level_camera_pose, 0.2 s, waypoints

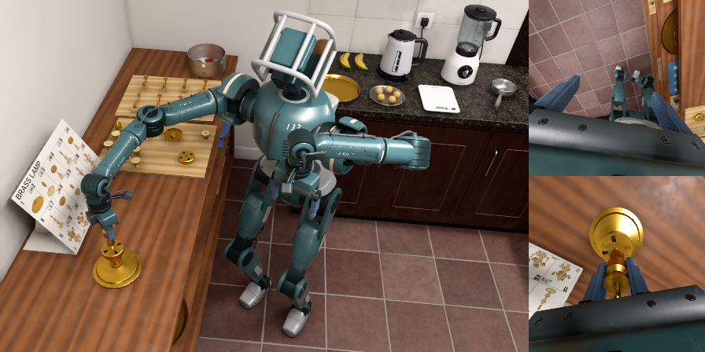R -441 1216 1013, 1 100 0, 65 0 -76, 29. L 121 964 923, 0 100 0, -82 0 57, 110. Base. Camera 1407, 3 68 73, 100 -4 0
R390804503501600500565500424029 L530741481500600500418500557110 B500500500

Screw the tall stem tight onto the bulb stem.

R390804503501600500565500424000
